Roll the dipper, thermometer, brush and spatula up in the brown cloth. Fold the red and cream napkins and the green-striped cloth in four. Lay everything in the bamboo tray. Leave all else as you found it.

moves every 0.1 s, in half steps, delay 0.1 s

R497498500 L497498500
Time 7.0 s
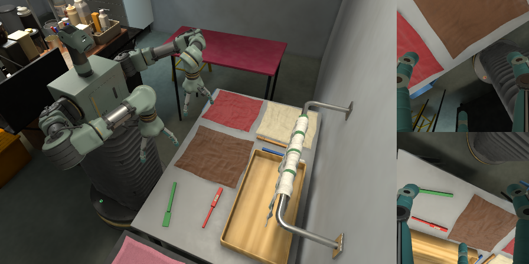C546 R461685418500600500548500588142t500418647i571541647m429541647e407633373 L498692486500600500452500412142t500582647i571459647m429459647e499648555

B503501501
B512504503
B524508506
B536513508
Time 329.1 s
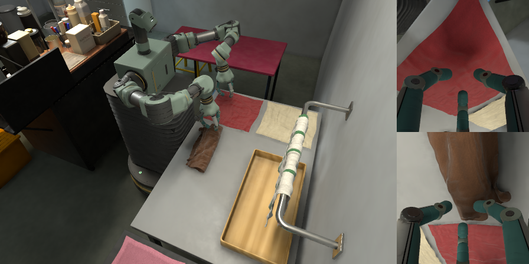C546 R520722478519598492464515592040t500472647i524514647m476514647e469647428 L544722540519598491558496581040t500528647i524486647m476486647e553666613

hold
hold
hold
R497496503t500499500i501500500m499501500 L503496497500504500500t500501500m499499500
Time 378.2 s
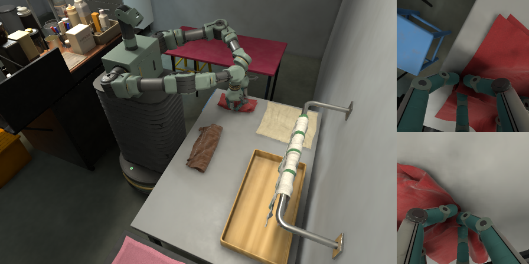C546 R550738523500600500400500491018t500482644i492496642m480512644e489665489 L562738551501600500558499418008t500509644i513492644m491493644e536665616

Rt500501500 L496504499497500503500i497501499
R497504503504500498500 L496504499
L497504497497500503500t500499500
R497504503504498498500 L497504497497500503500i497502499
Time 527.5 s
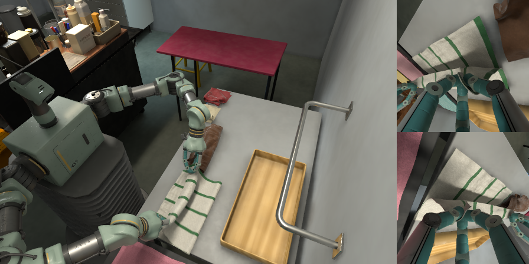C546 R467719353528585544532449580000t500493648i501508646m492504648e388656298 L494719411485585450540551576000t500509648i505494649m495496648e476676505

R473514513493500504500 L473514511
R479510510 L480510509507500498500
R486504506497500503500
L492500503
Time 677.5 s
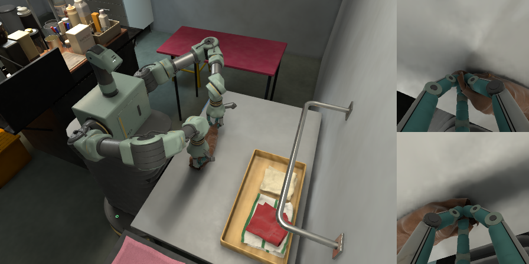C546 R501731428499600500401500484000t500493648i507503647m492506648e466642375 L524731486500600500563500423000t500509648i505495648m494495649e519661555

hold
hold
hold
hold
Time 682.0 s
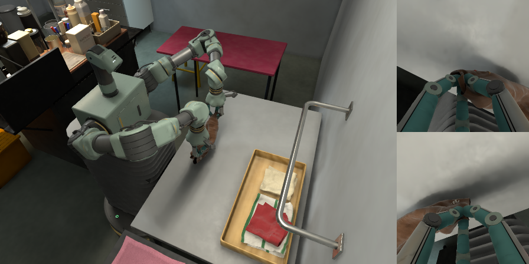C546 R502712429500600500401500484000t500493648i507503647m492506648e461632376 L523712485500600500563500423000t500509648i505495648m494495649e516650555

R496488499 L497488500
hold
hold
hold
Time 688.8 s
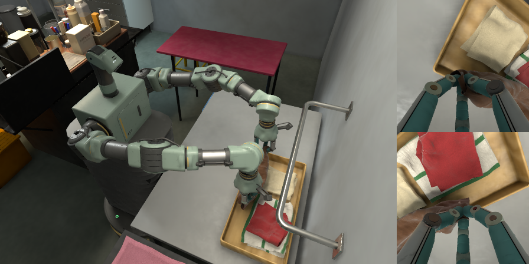C546 R546708370508600497401508491000t500494648i507503647m492506648e470650377 L572708425508600496557492418000t500509648i505495648m494495649e520654481

R497524500 L499526499
R497522500 L499522501
R496516502 L497516503
R496512502 L496512504
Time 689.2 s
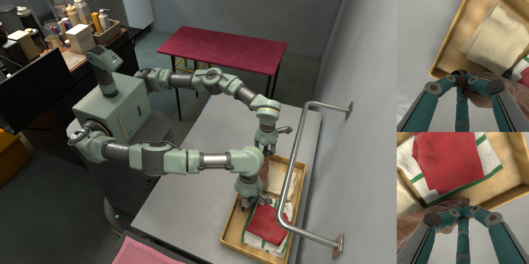C546 R547713370508600496401508491000t500494648i507503647m492506648e471652376 L572713424508600496557492418000t500509648i505495648m494495649e520657480

hold
hold
hold
hold
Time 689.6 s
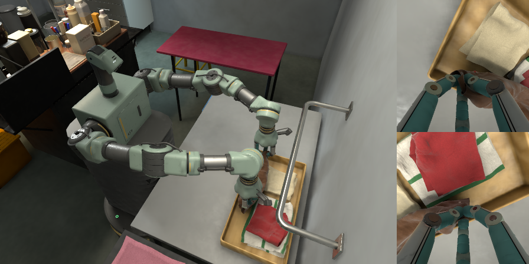C546 R547715370508600496401508491000t500494648i507503647m492506648e471653376 L572715424508600496557492418000t500509648i505495648m494495649e521657480

hold
hold
R492496503 L494498506
L493498507
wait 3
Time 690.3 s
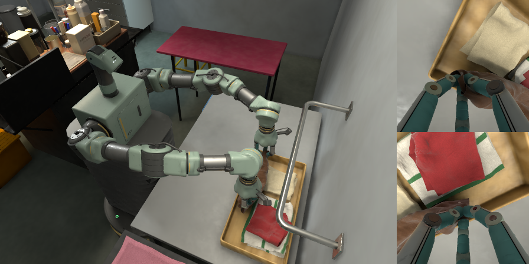C546 R547715370508600496401508491000t500494648i507503647m492506648e471653375 L572715425508600496557492418000t500509648i505495648m494495649e521657482

hold
R496500502 L496500502
R494504503 L496502502
R494508503 L494508503
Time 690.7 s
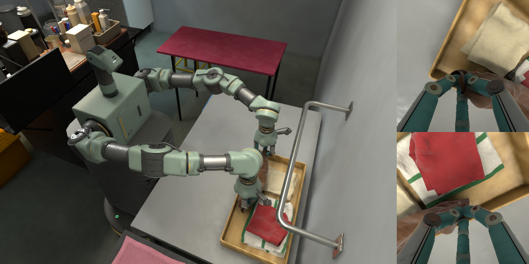C546 R547715370508600496401508491000t500494648i507503647m492506648e471653375 L572715425508600496557492418000t500509648i505495648m494495649e521657482

R494512503 L494512503
R494516503 L494516503
R494520503 L494520503
R494522503 L494522503
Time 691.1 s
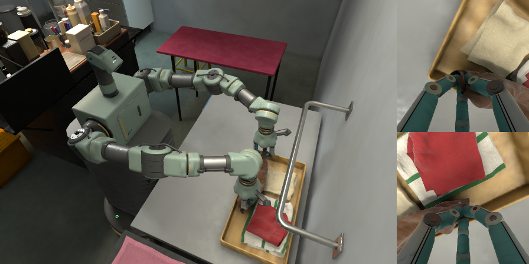C546 R547717370508600496401508491000t500494648i507503647m492506648e471653375 L572717425508600496557492418000t500509648i505495648m494495649e522658482

R494524500 L494524503
R493522502 L494522503
R493524502 L494522503
R494522503 L494522503
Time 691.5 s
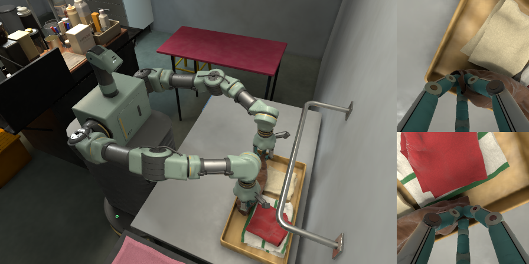C546 R546721370508600496401508491000t500494648i507503647m492506648e470655374 L572721425508600496557492418000t500509648i505495648m494495649e522660483

R494524503 L494522503
R493524502 L494524506
R492524500 L494524506
R492522500 L494524506
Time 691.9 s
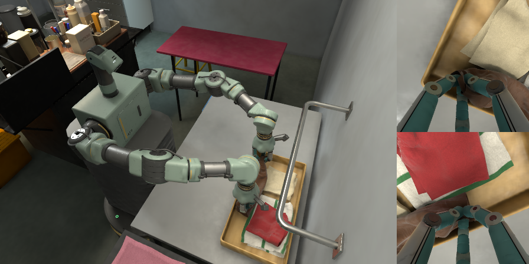C546 R546725370508600496401508491000t500494648i507503647m492506648e470657372 L571725425508600496557492418000t500509648i505495648m494495649e523662484

R492522500 L494522506
R493520499 L496520507
R493518499 L496516507
R493514499 L496512507
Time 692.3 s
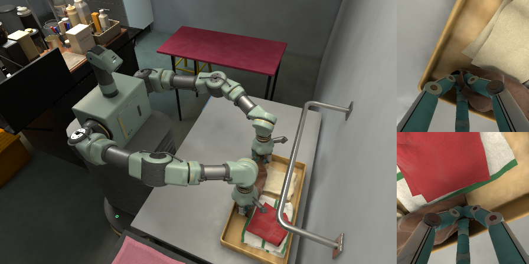C546 R545729370508600496401508491000t500494648i507503647m492506648e470659371 L571729426508600496557492418000t500509648i505495648m494495649e524664485

R494508500 L494508506
R494504500 L496504504
hold
hold
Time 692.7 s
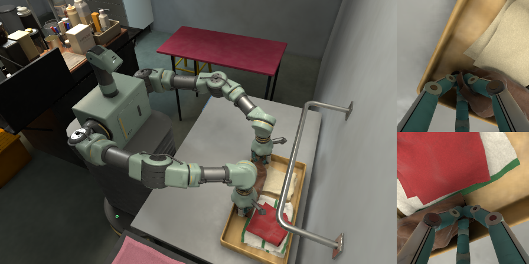C546 R545731370508600496401508491000t500494648i507503647m492506648e470660370 L571731427508600496557492418000t500509648i505495648m494495649e525665486

hold
hold
hold
L497498500
hold
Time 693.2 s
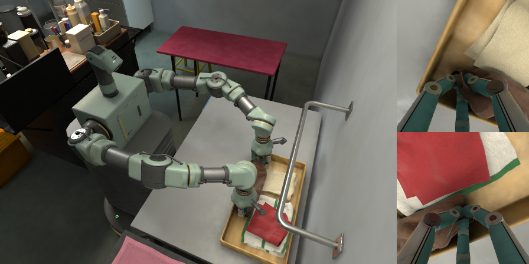C546 R545731369508600496401508491000t500494648i507503647m492506648e470660370 L571731427508600496557492418000t500509648i505495648m494495649e525666486

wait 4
Lm525516480
Rt500515491i483491488m520488486 Lt500484490i482512486m519513485
Rt500505496i493497495m508494494 L499498501t500494495i494506494m507506493
Rt500497499i501501499m500499498 Lt500500498i503501498m498500497
R499496501t500496499i502502500m499499499 Lt500501499i504500499m497500498
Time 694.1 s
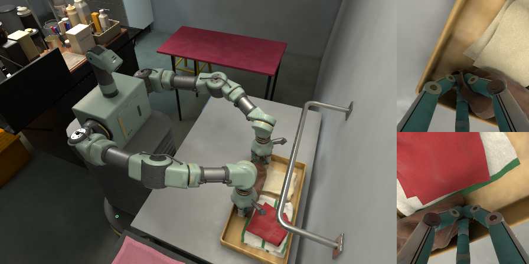C546 R545731369508600496401508491001t500493647i507503647m492506648e470660370 L571731426508600496557492418000t500509648i505495648m494495648e524666486

Rm500500498 Lm496500499
Rt500495499i503503500m498501499 Lt500503500i505499500m495499500
Rt500497500i502502500 L497496503i503499500
R497498500t500496500i503502500m496502500 L499496501t500504500i504498500m496498500
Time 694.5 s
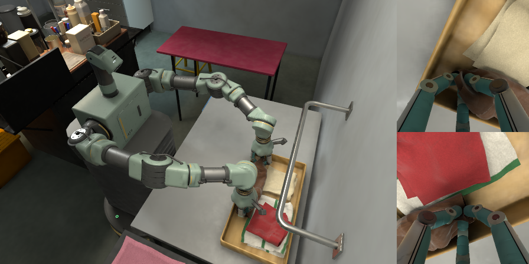C546 R545731369508600496401508491005t500489646i509505647m491505646e470660370 L571731426508600496557492418006t500511647i509494647m491495646e524666486

hold
R500496500t500496500i504502500m496502500 L500496500t500504500i503498500m497498500
Rm497502501 L500496500
R500494500t500496500i504502500m496502501 Lt500504500i503498500m497498500
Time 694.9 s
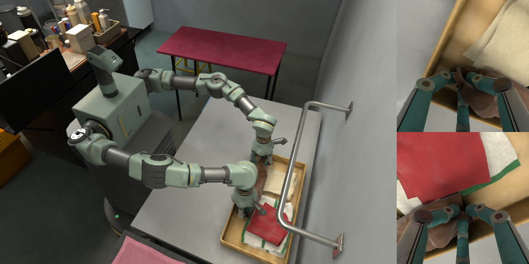C546 R545731369508600496401508491013t500485646i512507647m488507646e470660371 L572731426508600496557492418014t500515647i513493646m487493646e524666485

Rt500497500i503502500m496502500 L500494500t500503500i503498500m497498500
R499496499t500496500i504502500m496502500 Lt500504500i504498500m496498500
R500496500t500496500i504502500m496502500 L500494500t500503500i504498500m496498500
R500494500t500496500i504502500m496502500 Lt500504500i504498500m496498500
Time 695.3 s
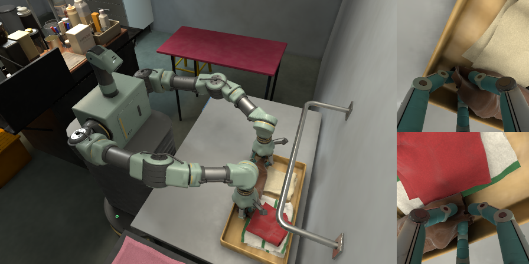C546 R546731369508600496401508491022t500481646i516509647m484509646e471660371 L572731426508600496557492418022t500519647i516491646m484491646e524666484

Rt500496500i504502500m496502500 L499494501t500504500i504498500m497498500
R499492501t500496500i504502500m496502500 L499492501t500504500i503498500m497498500
R497490500t500496500i503502500m497502500 L499490501t500504500i503498500m496498500
R500486500t500496500i504502500m496502500 L499486501t500504500i503498500m496498500
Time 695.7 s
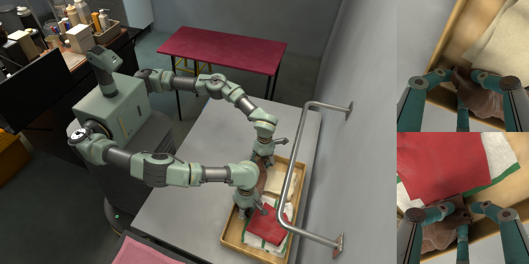C546 R546730369508600496401508491032t500476646i521512647m479512646e471661372 L573730426508600496557492418031t500524647i521488646m480489646e524666484

R497486500t500497500i503502500m497502500 L499486501t500504500i504498500m496498500
R499484501t500496500i504502500m496502500 L499484501t500503500i504498500m497498500
R497482500t500496500i503502500m496502500 L499482501t500504500i504498500m496498500
R497480500t500496500i504502500m496502500 L496480502t500504500i504498500m496498500
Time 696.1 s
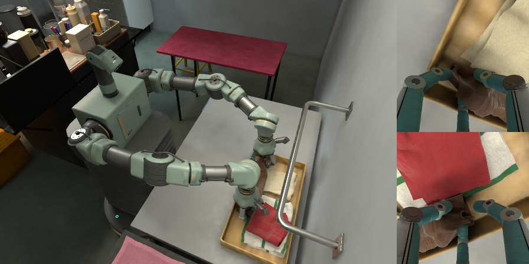C546 R547729369508600496401508491040t500472646i525514647m476514646e471660373 L573729425508600496557492418040t500529647i524486646m476486646e523665483

R494478500t500496500i503502500m496502500 L496478504t500504500i504498500m496497500
R493478499t500496500i504503500m496502500 L494478506t500503500i503498500m497498500
R490476499t500496500m497502500 L495474509t500504500i503498500m497498500
R489474497t500496500i504502500m496502500 L496472510t500504500i503498500m497498500
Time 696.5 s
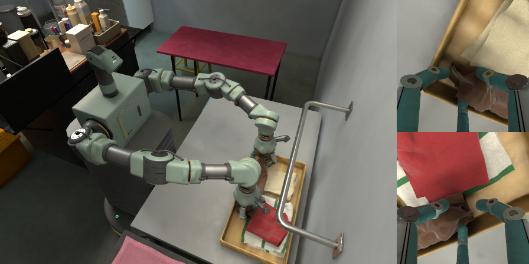C546 R547726369508600496401508491050t500466646i528516647m471516646e471658373 L573726426508600496557492418050t500533647i529484646m471484646e523664483

R489472497t500496500i504502500m497502500 L495472511t500504500i504497500m496498500
R487470496t500496500i504502500m496503500 L495472511t500503500
R487470496t500496500i504502500m496502500 L493470513t500504500i504497500m496498500
R486470498t500496500i504502500m496502500 L493470513t500504500i503498500m497498500
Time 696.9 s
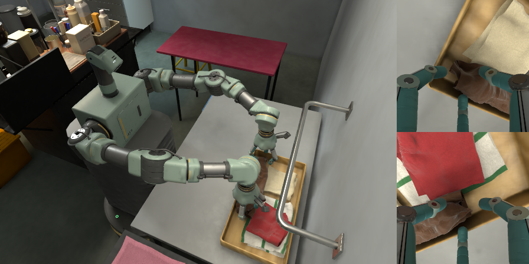C546 R546722368508600496401508491060t500462646i533519647m467519647e470656372 L573722427508600496557492418059t500538647i532481647m468482646e523661484

R487472496m497502500 L493472513t500504500i503498500m496498500
R489474497t500498500i503502500 L493476510t500503500i503499500m497498500
R490478499 L495478509
R492484500t500499500i501501500m499501500 L494482506i502499500
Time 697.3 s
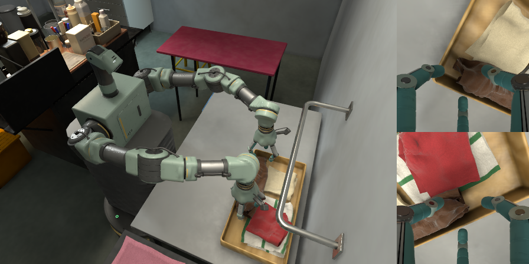C546 R544717367508600496401508491068t500458646i536521647m464521647e468653371 L573718428508600496557492418067t500542647i536479647m464479646e523658486

R492488500
L496494504
hold
hold
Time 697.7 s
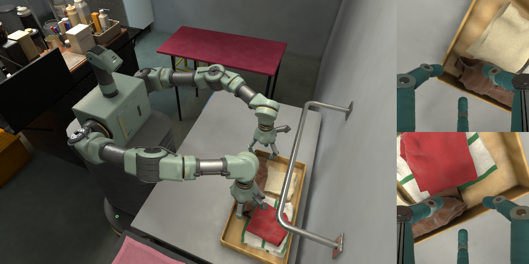C546 R543716367508600496401508491070t500457646i537522647m463521646e468652371 L572716429508600496557492418069t500543647i537479647m463479646e523657487

hold
R496496502t500498500i501501500m499501500 L496494502t500502500i501499500m499499500
R496492502t500496500i503502500m497502500 L494492503t500504500i503498500m496498500
R494486503 L494486503
R493482502t500496500i504502500m496502500 L493482504t500503500i503498500m496498500
R492478503t500496500i504502500m496502500 L494478506t500504500i504498500m496498500
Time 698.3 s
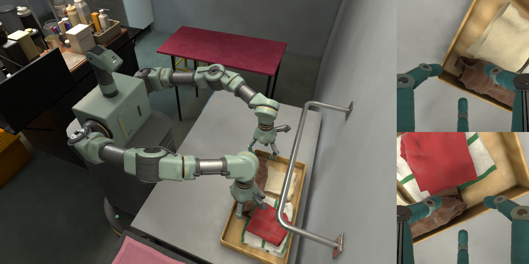C546 R543715367508600496401508491075t500454646i539523647m461523646e467651371 L572715429508600496557492418075t500546647i539477646m461477646e523656487

R490474502m496502500 L493474507t500504500m497498500
R489472503t500494500i505503500m494503500 L492472509t500506500i506497500m495497500
R489470503t500496500i503502500m497502500 L490470507t500504500i503498500m497498500
R489470503t500493500i507504500m494503500 L489470509t500507500i506496500m494496500
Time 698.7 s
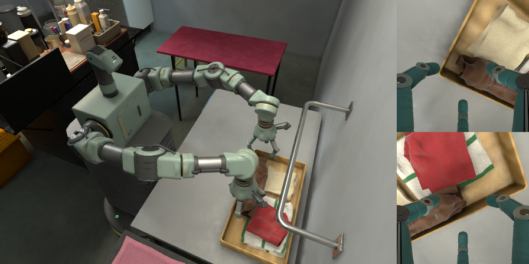C546 R543711367508600496401508491084t500450646i543525647m457525646e466649370 L572711430508600496557492418084t500550647i543475647m457475646e523654488

R486470503t500497500i503502500m497502500 L487470507t500503500i503498500m497498500
R486472503t500493500i507504500m493504500 L489470509t500508500i507496500m493496500
R486470503t500497500i503502500m497502500 L489472509t500503500i503498500m497498500
R486470503t500492500i507504500m493504500 L489472509t500508500i507496500m492496500
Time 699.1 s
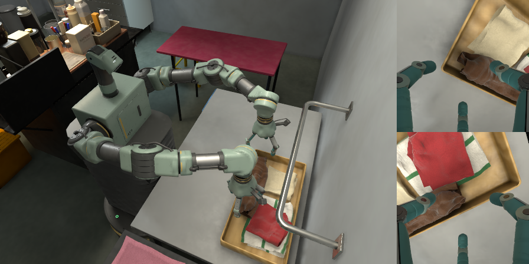C546 R541707367508600496401508490096t500444646i548528647m452528647e465646370 L570707431508600496557492418096t500556647i548472647m452472647e522651489

R485472505t500497500i503501500m497501500 L487470507t500502500i503499500m497499500
R485472505t500492500i508504500m492504500e497484506 L486470509t500508500i508496500m492496500
R485472505t500498500i502501500m498501500e496482507 L486470509t500502500i502499500m498499500
R483470506t500491500i508505500m492505500 L485472510t500509500i508495500m492495500
